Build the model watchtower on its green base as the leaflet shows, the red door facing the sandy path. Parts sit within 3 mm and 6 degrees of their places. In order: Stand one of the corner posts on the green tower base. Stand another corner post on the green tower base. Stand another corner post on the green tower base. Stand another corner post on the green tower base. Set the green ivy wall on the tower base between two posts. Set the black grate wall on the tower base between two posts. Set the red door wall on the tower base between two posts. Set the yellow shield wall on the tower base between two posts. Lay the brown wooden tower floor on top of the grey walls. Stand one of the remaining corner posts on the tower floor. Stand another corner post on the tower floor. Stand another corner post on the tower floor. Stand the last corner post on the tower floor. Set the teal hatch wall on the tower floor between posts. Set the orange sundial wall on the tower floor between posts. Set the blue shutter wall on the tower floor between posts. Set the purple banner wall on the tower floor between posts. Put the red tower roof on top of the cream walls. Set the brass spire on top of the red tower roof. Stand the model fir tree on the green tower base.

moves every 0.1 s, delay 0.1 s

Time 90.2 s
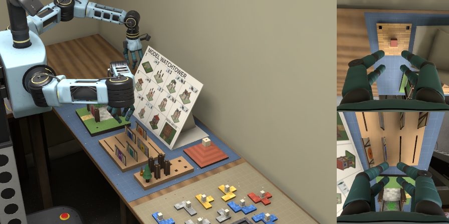C533 R452800696499600501413500450015t519484631i519516631m481516631r481484631e458726624 L457793804500600500553500415034t519525631i519475631m481475631r481525631e381724803

R547508441
R544510446
R538513453499499499500
R527515465
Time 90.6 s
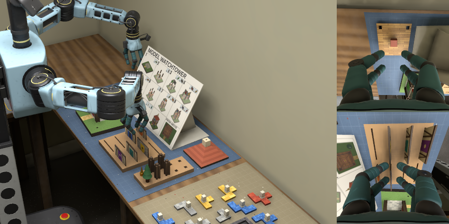C533 R467802680499600501414500449015t519484631i519516631m481516631r481484631e452727608 L457793803500600500553500415034t519525631i519475631m481475631r481525631e381724803

R517516477
R508512488
R504508495
R501504498500500500500
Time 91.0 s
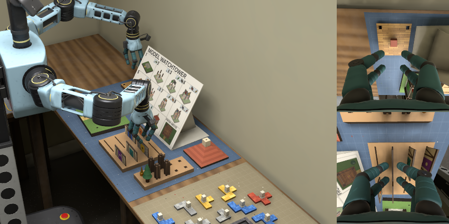C533 R473806672500600500415500448015t519484631i519516631m481516631r481484631e449730603 L457793803500600500553500415034t519525631i519475631m481475631r481525631e381724803

hold
hold
hold
R499508499
R499516499
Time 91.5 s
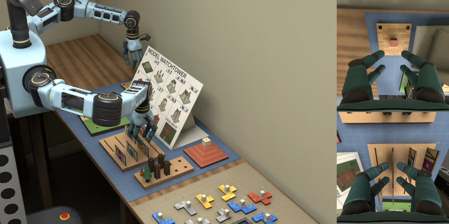C533 R473807672500600500415500448015t519484631i519516631m481516631r481484631e449730603 L457793803500600500553500415034t519525631i519475631m481475631r481525631e381724803

R499523499
R499525500t500505500i500495500m500496500r500506500
R499520500
R499513500t500505500m500496500r500506500
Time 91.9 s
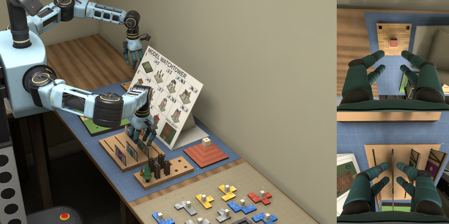C533 R473813672499600500415499448014t519485631i519515631m481515631r481485631e450732604 L457793803500600500553500415034t519525631i519475631m481475631r481525631e381724803

Rt500505500i500495500m500496500r500506500
Rt500505500i500495500m500496500r500506500
Rt500505499i500495500m500496500
Rt500501500i500501500m500498501r500501500
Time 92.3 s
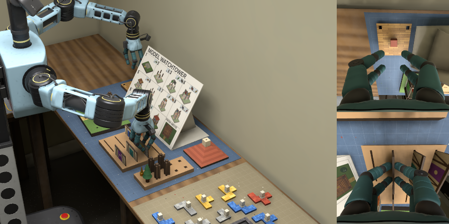C533 R473816672500600500415500448002t519492631i519510631m481510631r481492632e450733604 L457793803500600500553500415034t519525631i519475631m481475631r481525631e381724803

Rt500512494i500481490m500483491r500520489
Rt500523485i500465475m500467477r500535474
Rt500530477i500457461m500458462r500543459
Rt500529479i500458463m500459464r500542461
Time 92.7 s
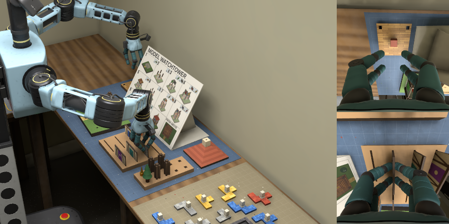C533 R473816672500600500415500448000t519495630i519508631m481508630r481494631e450733604 L457793803500600500553500415034t519525631i519475631m481475631r481525631e381724803

R499495500i500458463
R499487500t500528480
R495479502500499500500
R487474507500497500500
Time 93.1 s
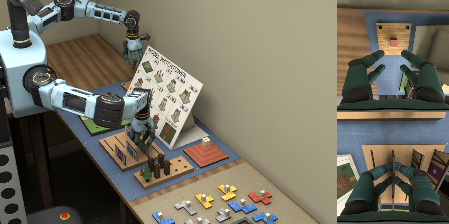C533 R473815672500600500415500448000t519495630i519508630m481508630r481495631e450733604 L457793803500600500553500415034t519525631i519475631m481475631r481525631e381724803

R476472516500490500500
R465471526500481500500e507487513
R459472535500472500500e512485523
R457475539500466500500
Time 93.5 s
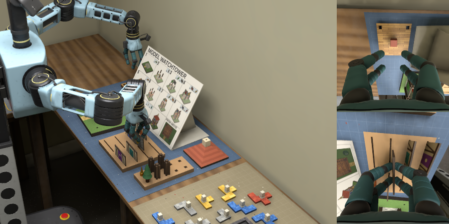C533 R466806677500600500421500439000t519495630i519508630m481508630r481495631e450730604 L457793803500600500553500415034t519525631i519475631m481475631r481525631e381724803

R459478540500462500500
R462481540500461500500
R465482540500461500500
R468484540500461501500
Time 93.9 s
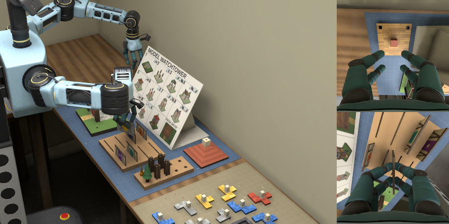C533 R454800689500600500450500413000t519495630i519508630m481508630r481495631e454726613 L457793804500600500553500415034t519525631i519475631m481475631r481525631e381724803

R470485541500461501500
R471486542500460501500
R471486544500460501500t500527481m500459463e507491550
R472487547501460500500
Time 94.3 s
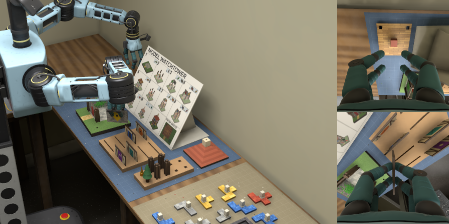C533 R445795701500600499489499401000t519495630i519508630m481508630r481495631e458724626 L457793804500600500553500415034t519525631i519475631m481475631r481525631e381724803

R473487551501461500500
R473488557501462500500
R475491559501468500500
R479495557501476500500
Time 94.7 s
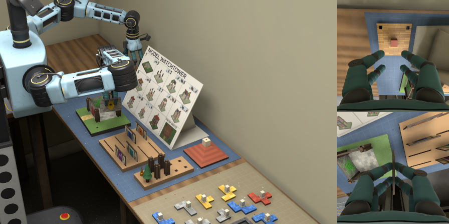C533 R437791717500600499530499405000t519495630i519508630m481508630r481495631e459722643 L457793804500600500553500415034t519525631i519475631m481475631r481525631e381724803

R485501547501485500500
R491506532
R495509518
R499508508
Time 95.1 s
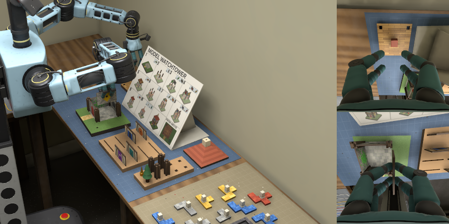C533 R432792731500600499546499411000t519495630i519508630m481508630r481495631e456723659 L457793804500600500553500415034t519525631i519475631m481475631r481525631e381724803

hold
hold
hold
R499500499
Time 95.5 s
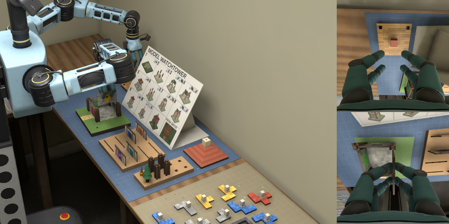C533 R432793733500600500546500411000t519495630i519508630m481508630r481495631e456724662 L457793804500600500553500415034t519525631i519475631m481475631r481525631e381724803

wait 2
R499503499498500500500
R499506500497500500500
R499509500
R499511500
R499511500
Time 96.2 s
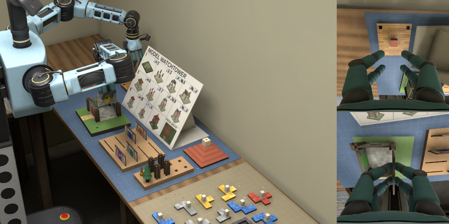C533 R432795733500600497546498411000t519495630i519508630m481508630r481495631e455725663 L457793804500600500553500415034t519525631i519475631m481475631r481525631e381724803

R499511499t500527482i500458462m500459462r500541462
R499511499
R499511498
hold
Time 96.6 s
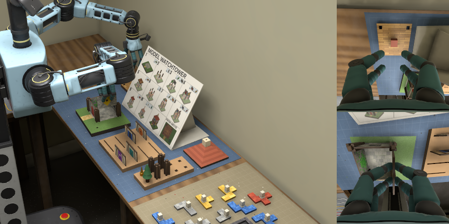C533 R432798733500600497546497411000t519495630i519508630m481508630r481495631e455726664 L457793804500600500553500415034t519525631i519475631m481475631r481525631e381724803

hold
R500501499
hold
R500500499
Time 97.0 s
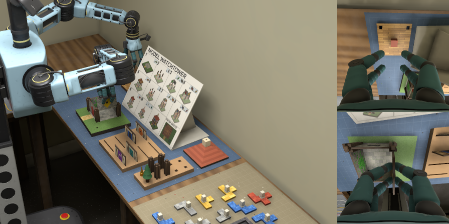C533 R432800733500600497546497411000t519495630i519508630m481508630r481495631e455727664 L457793804500600500553500415034t519525631i519475631m481475631r481525631e381724803

hold
R499501499
R499510499
R499521499
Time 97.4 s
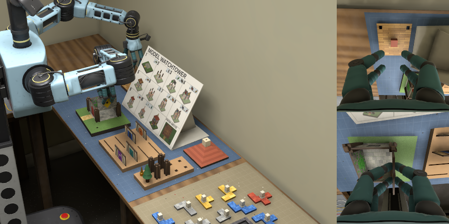C533 R432801733500600497546497411000t519495630i519508630m481508630r481495631e455728664 L457793804500600500553500415034t519525631i519475631m481475631r481525631e381724803

R499529499
R500532498
R499527498
R499521498
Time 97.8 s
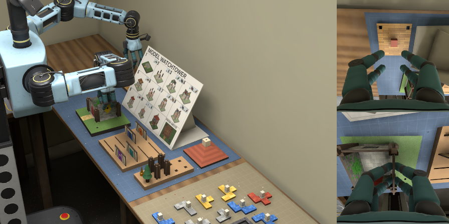C533 R432809733500600497546497411000t519495630i519508630m481508630r481495631e455731665 L457793804500600500553500415034t519525631i519475631m481475631r481525631e381724803

R499512499
hold
hold
hold
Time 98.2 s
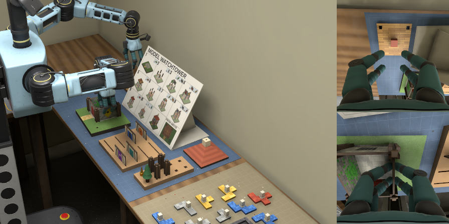C533 R432813733500600497546497411000t519495630i519508630m481508630r481495631e455734666 L457793804500600500553500415034t519525631i519475631m481475631r481525631e381724803

Rt500521488i500465474m500466473r500534474
R500499499t500507496i500486493m500486493r500513493
Rt500499500i500501500m500501500r500499500
Rt500497500i500503500m500503500r500497500
Rt500496500i500505500m500505500r500496500
Rt500493500i500507500m500507500r500492499
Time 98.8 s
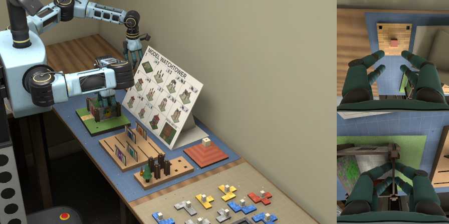C533 R432813733500600497546497411002t519492630i519510631m481510631r481492631e455734666 L457793804500600500553500415034t519525631i519475631m481475631r481525631e381724803

Rt500493501
Rt500496501i500502500m500502500r500495500
R499497498t500495500i500504500m500504500r500495500 L499500499
R499487498t500496500 L499509498
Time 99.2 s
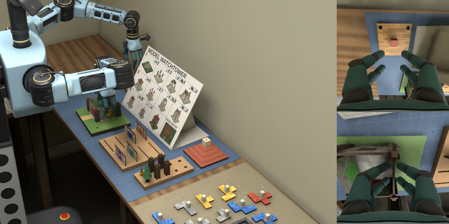C533 R432813733500600497546497411015t519485631i519516631m481516631r481485631e455734666 L457793804500600500553500415034t519525631i519475631m481475631r481525631e381724803

R500476498 L499519497
R502469496 L499533496
R505469492500501500500 L499542496
R512475481500507500500e506482478 L499541496500500500500
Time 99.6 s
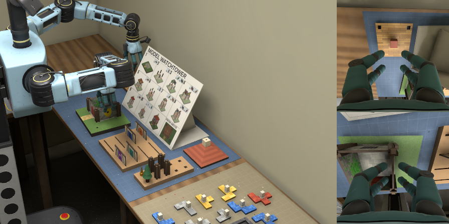C533 R432808733500600497546497411021t519481631i519519631m481519631r481482631e455731665 L457798803500600500553500415034t519525631i519475631m481475631r481525631e381726803

R521480470500515500500e508484468 L499535497
R527485462500525500500 L499523498
R529488458500532500500 L499513498
R528491459500536500500
